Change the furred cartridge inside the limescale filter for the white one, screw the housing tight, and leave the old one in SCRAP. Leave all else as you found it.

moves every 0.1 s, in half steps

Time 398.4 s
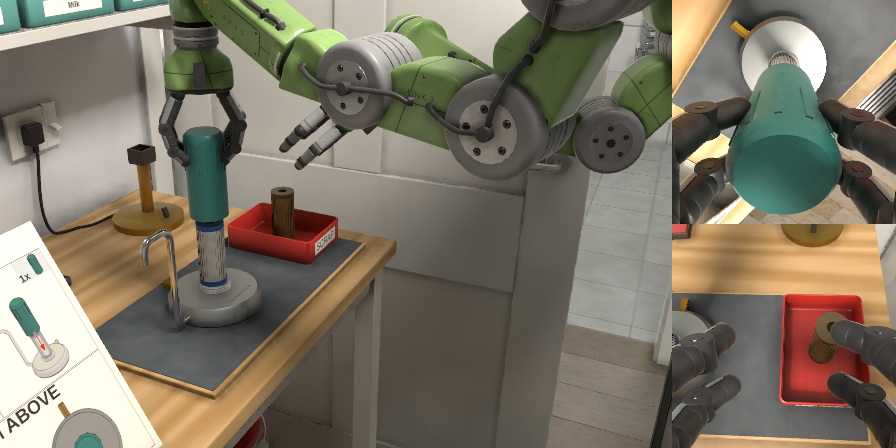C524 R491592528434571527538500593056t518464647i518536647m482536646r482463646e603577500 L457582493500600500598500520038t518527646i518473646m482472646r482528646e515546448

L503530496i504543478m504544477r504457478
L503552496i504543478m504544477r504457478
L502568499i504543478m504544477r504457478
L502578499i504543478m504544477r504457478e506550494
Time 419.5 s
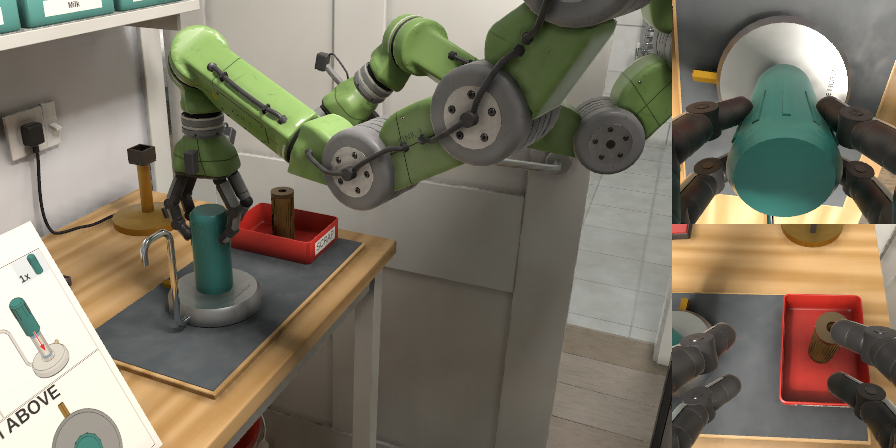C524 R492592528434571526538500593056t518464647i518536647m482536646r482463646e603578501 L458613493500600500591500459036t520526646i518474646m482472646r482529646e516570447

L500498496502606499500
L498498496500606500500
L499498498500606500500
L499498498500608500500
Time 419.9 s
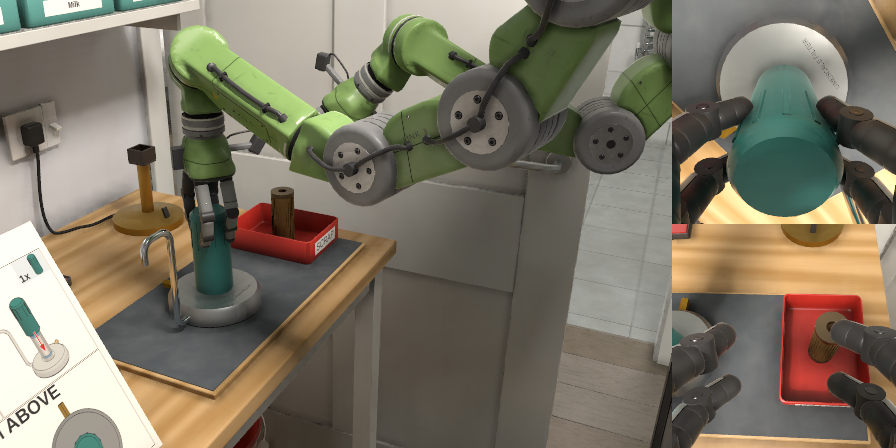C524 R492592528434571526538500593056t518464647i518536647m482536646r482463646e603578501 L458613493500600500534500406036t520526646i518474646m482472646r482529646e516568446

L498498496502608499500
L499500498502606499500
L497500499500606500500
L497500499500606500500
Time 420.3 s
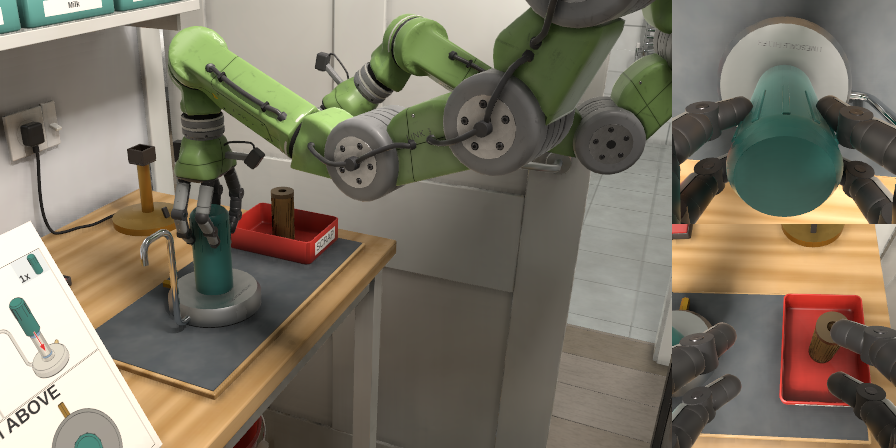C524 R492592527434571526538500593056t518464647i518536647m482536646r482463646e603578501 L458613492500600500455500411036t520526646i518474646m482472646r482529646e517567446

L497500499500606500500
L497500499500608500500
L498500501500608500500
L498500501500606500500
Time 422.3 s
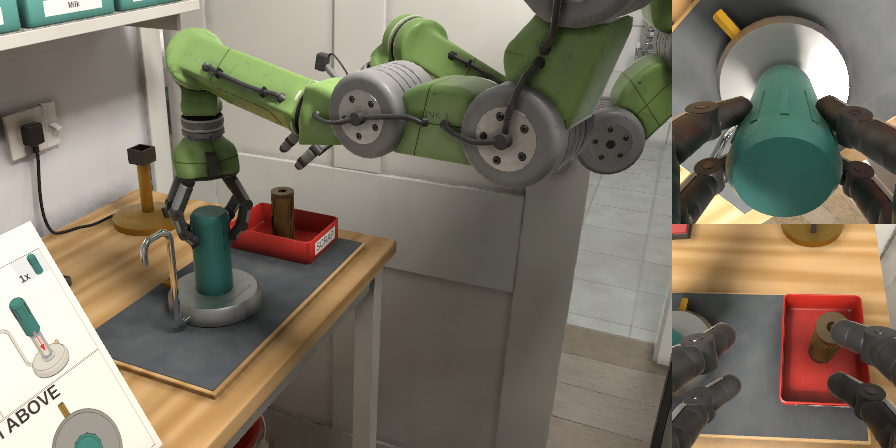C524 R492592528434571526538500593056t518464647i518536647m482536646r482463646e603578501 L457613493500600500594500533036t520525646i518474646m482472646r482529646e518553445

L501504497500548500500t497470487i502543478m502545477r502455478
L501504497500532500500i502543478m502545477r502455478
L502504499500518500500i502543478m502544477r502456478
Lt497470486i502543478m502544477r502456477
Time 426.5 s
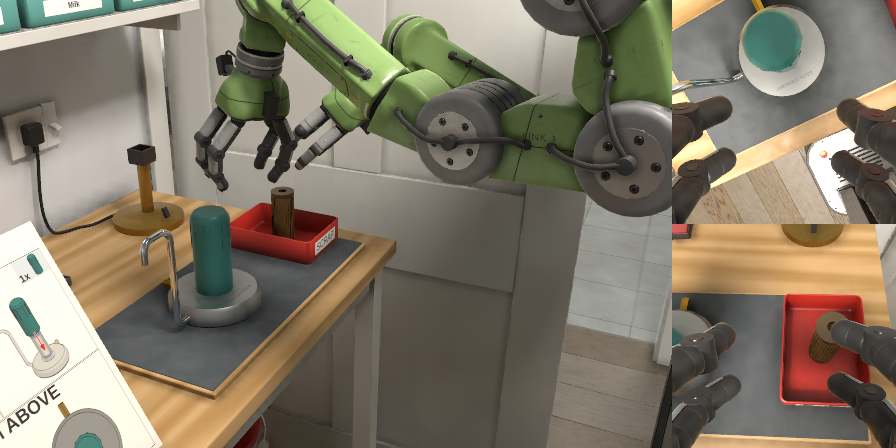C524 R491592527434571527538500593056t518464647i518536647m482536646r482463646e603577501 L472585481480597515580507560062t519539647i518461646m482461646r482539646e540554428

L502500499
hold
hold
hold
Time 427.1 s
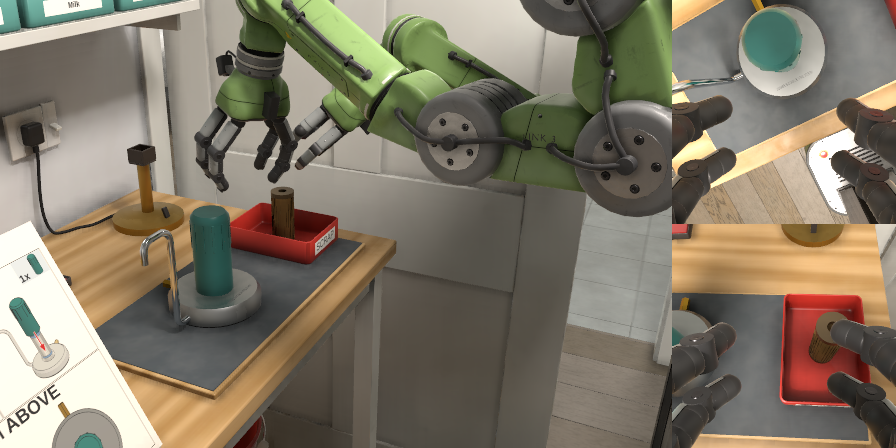C524 R492592527434571527538500593056t518464647i518536647m482536646r482463646e603577501 L472585481480597515580507560062t519539647i518461646m482461646r482539646e540554428

done
